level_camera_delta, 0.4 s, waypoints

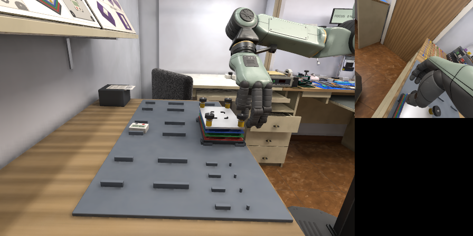R 198 184 504, 0 100 0, 1 0 -100, 42, tips 17 22 149, 31 83 150, 8 84 150, -13 48 80. Base. Camera 281, 1 36 93, 100 -3 0

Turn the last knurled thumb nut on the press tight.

R480500472500500500492t503508499i500500500m500500500r500500500 B500500500
